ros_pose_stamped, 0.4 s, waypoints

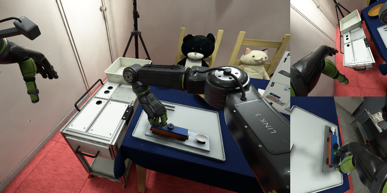R 472 -100 75, 0 -1 -100, -77 -64 0, 30, tips 16 24 125, 24 69 125, 6 69 125, -10 40 66, -21 39 60. L 461 243 295, 0 0 -100, -100 0 0, 96, tips 15 12 123, 21 -106 124, 4 -106 125, -13 -107 122, -28 -104 102. Base. Camera 107 -9 518, 77 -9 -63, -12 -99 0
right_pose: {position: {x: 0.4720, y: -0.0997, z: 0.0749}, orientation: {x: 0.904, y: -0.426, z: 0.003, w: 0.004}}
right_gripper: {position: 0.0295}
right_thumb: {thumb_x: 0.0155, thumb_y: 0.0245, thumb_z: 0.1247}
right_index: {index_x: 0.0240, index_y: 0.0692, index_z: 0.1254}
right_middle: {middle_x: 0.0065, middle_y: 0.0688, middle_z: 0.1251}
right_ring: {ring_x: -0.0098, ring_y: 0.0399, ring_z: 0.0660}
right_little: {little_x: -0.0211, little_y: 0.0391, little_z: 0.0597}
left_pose: {position: {x: 0.4611, y: 0.2431, z: 0.2948}, orientation: {x: 0.707, y: -0.707, z: -0.001, w: 0.001}}
left_gripper: {position: 0.0960}
left_thumb: {thumb_x: 0.0150, thumb_y: 0.0120, thumb_z: 0.1231}
left_index: {index_x: 0.0211, index_y: -0.1057, index_z: 0.1242}
left_middle: {middle_x: 0.0040, middle_y: -0.1062, middle_z: 0.1253}
left_ring: {ring_x: -0.0126, ring_y: -0.1069, ring_z: 0.1215}
left_little: {little_x: -0.0282, little_y: -0.1044, little_z: 0.1022}
base: {forward: 0.0000, left: 0.0000, turn_left: 0.000}

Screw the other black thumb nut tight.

right_pose: {position: {x: 0.4719, y: -0.1004, z: 0.0750}, orientation: {x: 0.903, y: -0.430, z: 0.003, w: 0.004}}
right_gripper: {position: 0.0047}
right_thumb: {thumb_x: 0.0162, thumb_y: 0.0407, thumb_z: 0.1211}
right_index: {index_x: 0.0231, index_y: 0.0601, index_z: 0.1237}
right_middle: {middle_x: 0.0056, middle_y: 0.0597, middle_z: 0.1232}
right_ring: {ring_x: -0.0098, ring_y: 0.0399, ring_z: 0.0630}
right_little: {little_x: -0.0211, little_y: 0.0391, little_z: 0.0577}
left_pose: {position: {x: 0.4611, y: 0.2426, z: 0.2950}, orientation: {x: 0.707, y: -0.707, z: 0.000, w: 0.000}}
base: {forward: 0.0002, left: 0.0000, turn_left: 0.000}
